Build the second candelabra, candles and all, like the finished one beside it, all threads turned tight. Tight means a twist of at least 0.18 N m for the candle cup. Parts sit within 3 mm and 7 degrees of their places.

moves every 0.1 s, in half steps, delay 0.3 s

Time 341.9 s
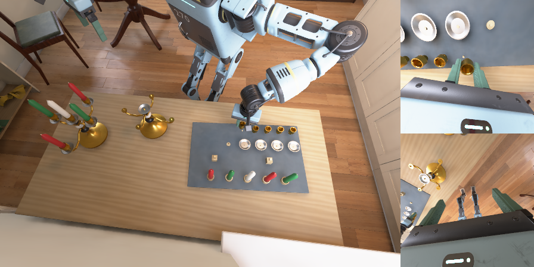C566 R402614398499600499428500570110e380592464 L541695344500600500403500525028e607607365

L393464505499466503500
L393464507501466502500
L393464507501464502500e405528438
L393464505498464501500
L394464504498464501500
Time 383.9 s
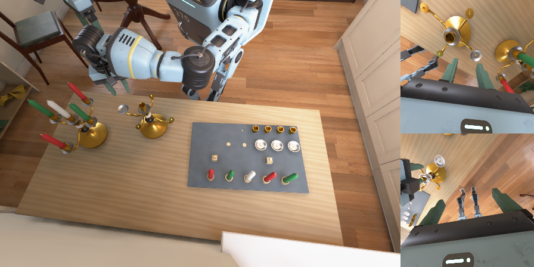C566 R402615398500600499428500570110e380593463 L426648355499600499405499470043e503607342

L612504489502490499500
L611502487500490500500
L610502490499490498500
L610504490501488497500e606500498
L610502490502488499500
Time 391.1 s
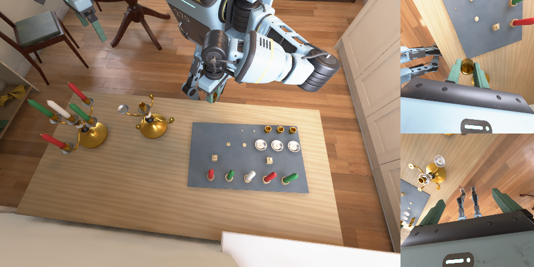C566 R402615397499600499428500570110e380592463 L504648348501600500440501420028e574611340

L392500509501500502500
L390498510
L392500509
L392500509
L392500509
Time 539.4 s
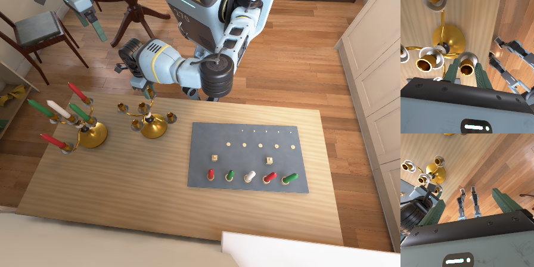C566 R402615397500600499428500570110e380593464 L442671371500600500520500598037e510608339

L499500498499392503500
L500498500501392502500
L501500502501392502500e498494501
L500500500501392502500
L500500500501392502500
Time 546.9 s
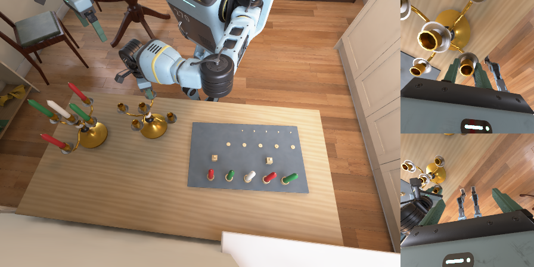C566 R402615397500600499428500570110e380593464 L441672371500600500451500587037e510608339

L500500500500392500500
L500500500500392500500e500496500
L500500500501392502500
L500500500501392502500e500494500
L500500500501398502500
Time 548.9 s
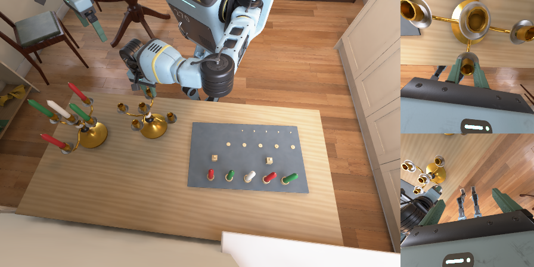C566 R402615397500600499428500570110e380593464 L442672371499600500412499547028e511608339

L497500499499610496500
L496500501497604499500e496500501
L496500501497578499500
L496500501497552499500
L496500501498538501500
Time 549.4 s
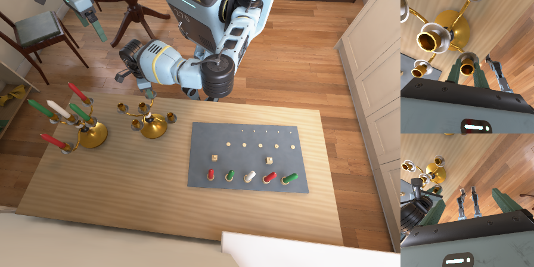C566 R402615397500600499428500570110e380593464 L442672371500600501494499600028e511609339

L496500501498536501500
L496500501498536501500
L496500501498542501500
L496500501498566501500e496494501
L496500501497592499500
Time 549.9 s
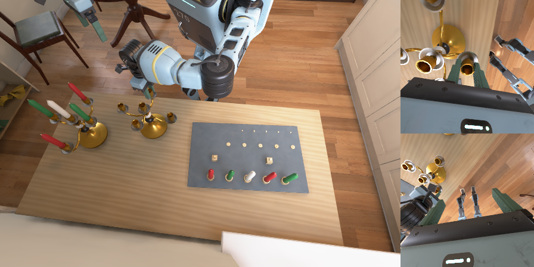C566 R402615397500600499428500570110e380593464 L442672371500600501536499593028e511609339

L497500503497606499500
L497500503499610498500
L497500503499610498500e497498503
L497500503499608498500
L499500503499608498500
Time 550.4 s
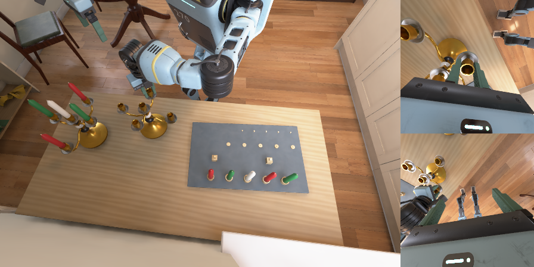C566 R402615397500600499428500570110e380593463 L442672370500600500592500540028e510610339

L499500503499610498500
L499500503499610498500e496498501
L499500503499608496500
L501500502499608496500
L501500502499610496500e496498501
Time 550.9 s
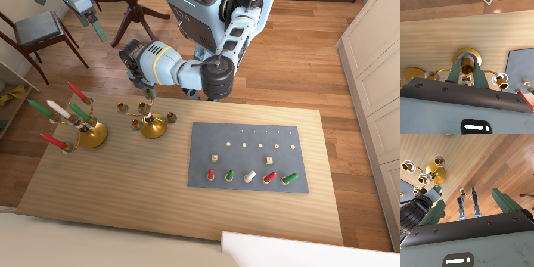C566 R402615397500600499428500570110e380592464 L441672371499600500582501442028e511610339

L501500502499610496500
L501500502497602497500
L501500502497564499500
hold
hold
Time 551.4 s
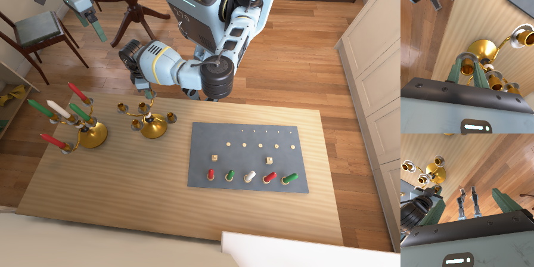C566 R402615397500600499428500570110e380592464 L441672371500600501504501400028e511610339

hold
L500500500498454501510e496494501
L500500500498408501509
L500500500498390501500e498496501
L500500500499390503500
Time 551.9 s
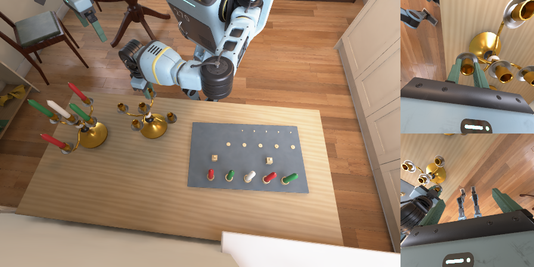C566 R402615397500600499428500570110e380592464 L441672371500600501480501402028e511610339

L500500500501390502500e500496500
L502500499501388502500
L500500500501388502500
L500500500501388502500e498496501
L500500500501390502500
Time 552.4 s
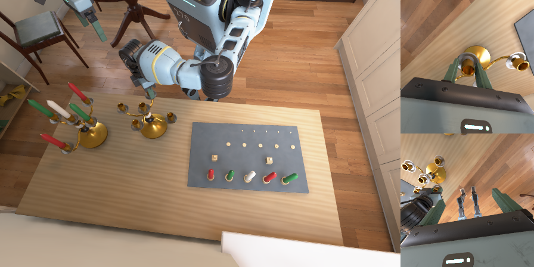C566 R402615397500600499428500570110e380592464 L441672371500600500573500431037e510610339

L500500500501390502500
L500500500501388502500e498496501
L500500500500388500500
L500500500501390502500
L500500500501390502500e500498500
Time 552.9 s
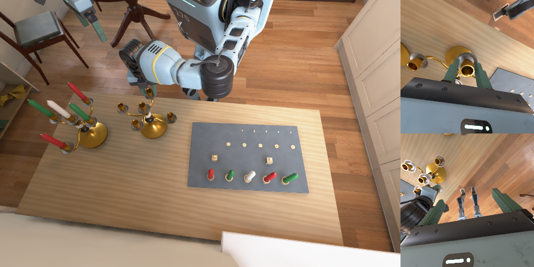C566 R402615397500600499428500570110e380593464 L441672371500600500596500528037e511609339

L500500500501390502500
L500500500501388502500e500496500
L500500500501388502500
L500500500501390502500
L500500500501390502500e500498500
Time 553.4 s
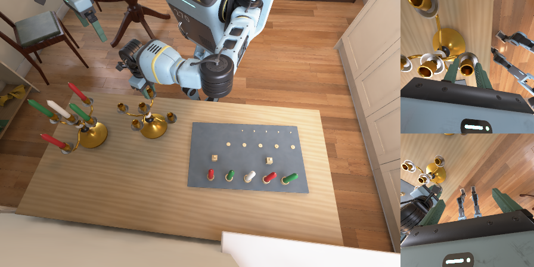C566 R402615397500600499428500570110e380593464 L441672371500600500525500597037e510609339

L500500500501390502500
L500500500501388502500e500494500
L500500500501388502500
L500500500501390502500e500496500
L500500500501398502500
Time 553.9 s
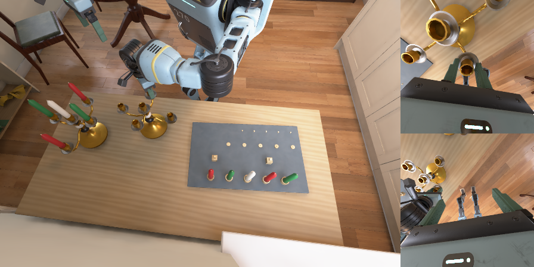C566 R402615397500600499428500570110e380593464 L441672371500600500437500577037e510609339

L500500500500436500500
L500500500500476500500
hold
hold
L500500500500546500481
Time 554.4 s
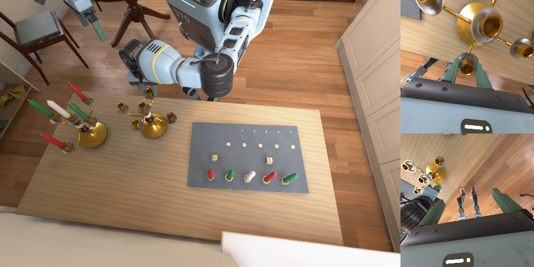C566 R402615397500600499428500570110e380593464 L441672371500600500400500498037e510608339

L500500500499592498500e502498499
L500500500499610498500
L497500499499612498500
L497500499499610498500e498500501
L497500499499610498500
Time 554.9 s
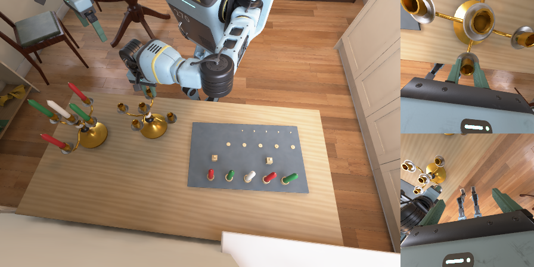C566 R402615397500600499428500570110e380593463 L442672371500600500408500540028e511608339

L498500501499610496500
L498502501497610497500e498498501
L498502501497612499500
L496502501497612499500
L496502501497612499500e496500501
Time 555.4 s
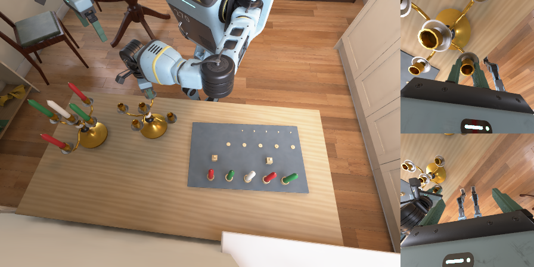C566 R402615397500600499428500570110e380593463 L442672371500600501477499597028e511609339

L496502501497612499500
L496502501497610499500
L497502503497606499500
L499502503499582498500e498496501
L500500500500478500500
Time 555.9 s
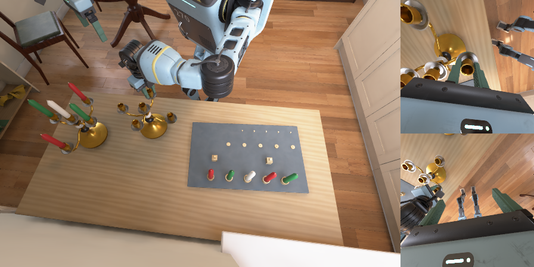C566 R402615397500600499428500570110e380593464 L442672371500600501579500561028e511610339

hold
hold
hold
hold
L500500500501514502500
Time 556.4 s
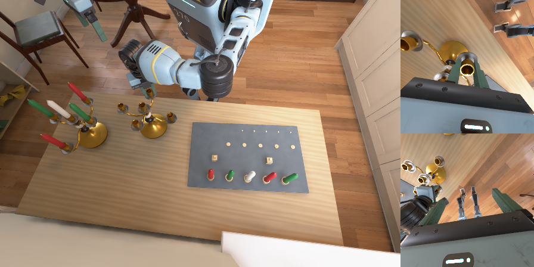C566 R402615398500600499428500570110e380593464 L442672371501600500590499544028e510609339

L500500500500530500500
L500500500500538500500
L500500500500538500500
L500500500500526500500
hold
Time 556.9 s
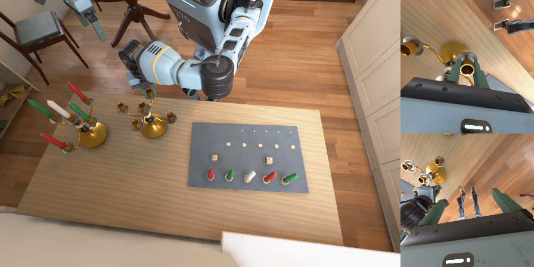C566 R402615397500600499428500570110e380593464 L442672371500600501595499533028e511610339

hold
hold
hold
L500500500500502500512
hold
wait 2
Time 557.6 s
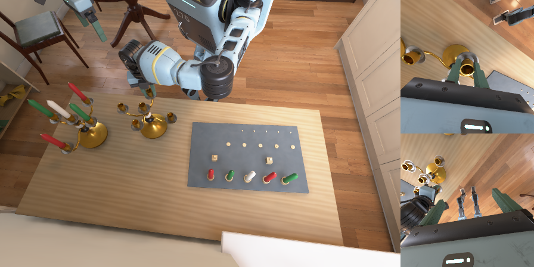C566 R402615397500600499428500570110e380593464 L442672371500600501598499519028e511610339

hold
hold
L500488500
L501472497
L508452488499504503500
L520444475499510503500
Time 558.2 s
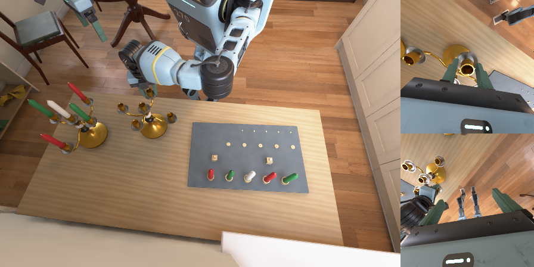C566 R402615397500600499428500570110e380593464 L442672371500600501598499518040e511610339

L541462450500514500500
L557490426501514497500e572498481
L566506415499514498500e585500482
L565508413500516500497
L566506415500516500500
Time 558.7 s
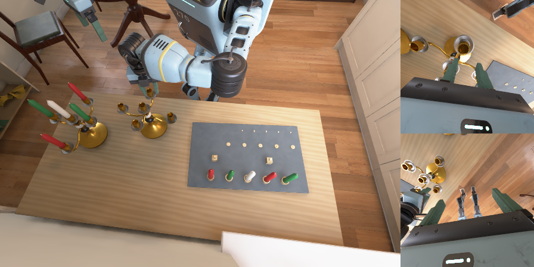C566 R402615398500600499428500570110e380593464 L448661363499600501599501511040e518606337

L566508417499514498500
L566506415499514498500
L566506415499514498500e565504503
L566506415499514498500e562500506
L564506415500516500500e554504507
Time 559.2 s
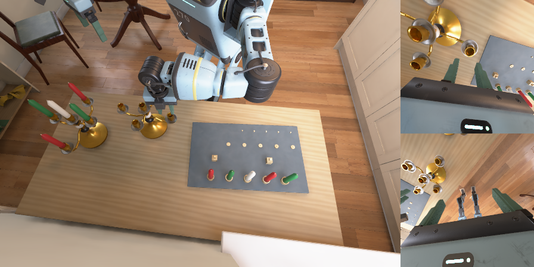C566 R402615397500600499428500570110e380593464 L467663337500600501600501495037e544608333

L566506415500516500500e550506508
L566510417499514498500e542506508
L564506415499514498500
L566508415500516500500
L566504415500516500500
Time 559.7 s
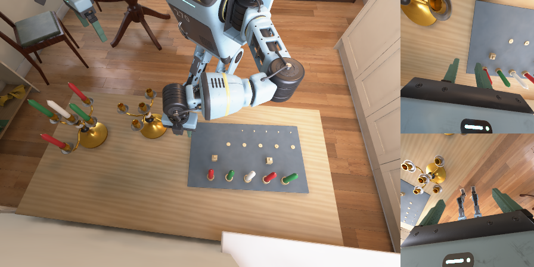C566 R402615397500600499428500570110e380593464 L483665316500600501598501483037e556609334

L565508417500516500500
L556522427500516500500
L544536442500514500500
L526538467499510498500e495506498
L509532486499508498500
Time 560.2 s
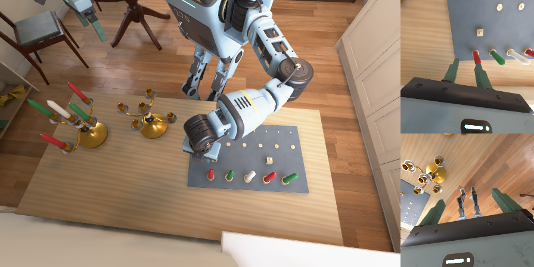C566 R402615397500600499428500570110e380593464 L502668291499600501595501467037e564612336

L501516497
hold
L500500500
hold
hold
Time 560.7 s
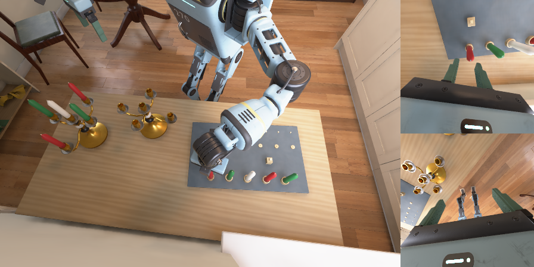C566 R402615397500600499428500570110e380593464 L506675286500600501592500462037e563613336

L504508500
L511518500
L511538500
L507554502
L503562501
L500560500
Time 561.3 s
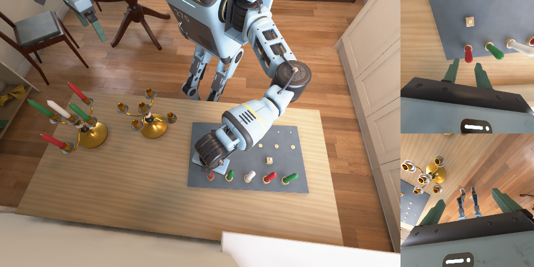C566 R402615398500600499428500570110e380593464 L507678286500600501592500462037e564614336

L498550501
L500536500
L500522500
L500512500
hold
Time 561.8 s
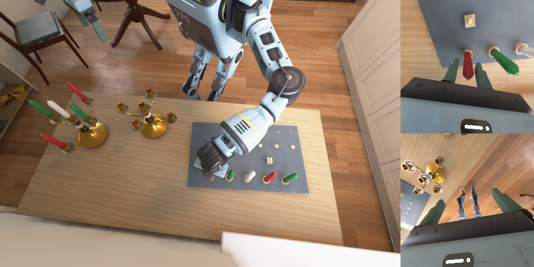C566 R402615397500600499428500570110e380593464 L508693286500600501592500462037e562620336

hold
L500498500500500500478
hold
L500500500
hold
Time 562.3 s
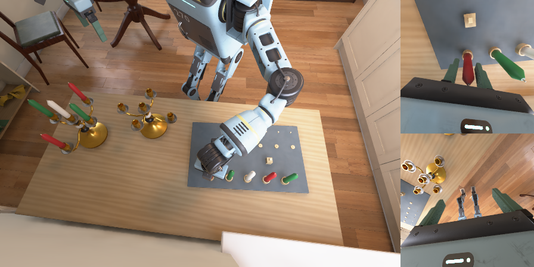C566 R402615397500600499428500570110e380593464 L508695286500600501592500462037e562620336

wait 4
L500502500
hold
hold
L500490500
L500476500e504484500
L500460500
L500448500500502500500
L497430503500508500500
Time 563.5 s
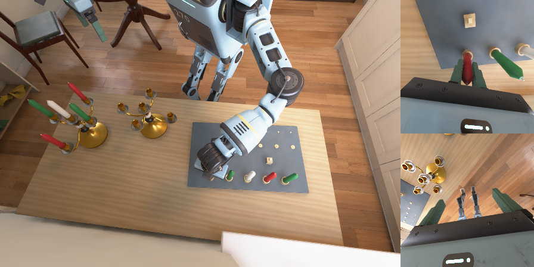C566 R402615397500600499428500570110e380593464 L508692286500600501592500462020e563619336

L490414508500512500500
L476406516500516500500
L465408526500518500500
L450420536500518500500e478470493
L438432545500516500500e472470494
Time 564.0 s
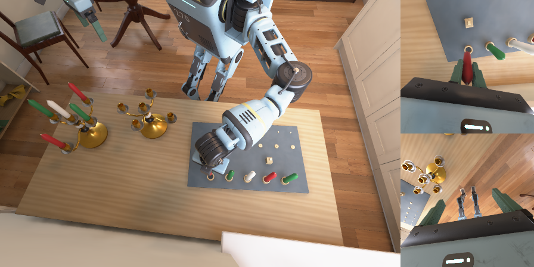C566 R402615397500600499428500570110e380593464 L506675288500600500590500456020e565614336

L428448551500516500500e462480491
L422462558500516500500e456482491
L418472559502514499500
L416472560500514500500
L417482562500514500500
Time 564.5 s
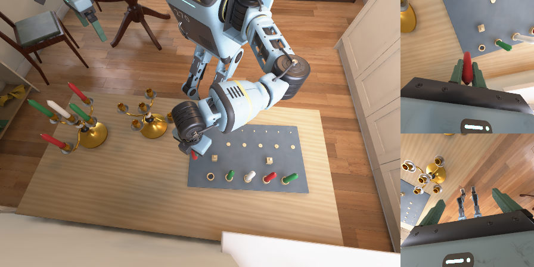C566 R402615398500600500428500570110e380593463 L488656301500600500580500441020e556607335

L416478560500514500500
L416478560500514500500e434482500
L416478560501514502500e431480503
L417478562501514502500e427484507
L417476562500514500500e425484512
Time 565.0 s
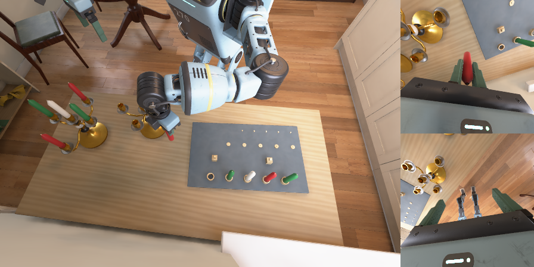C566 R402615397500600499428500570110e380593464 L465649318500600500572500430020e539603334

L419480561500514500500e420482516
L416476560500514500500
L416478560500514500500
L416478560501514502500
L419478561501514502500
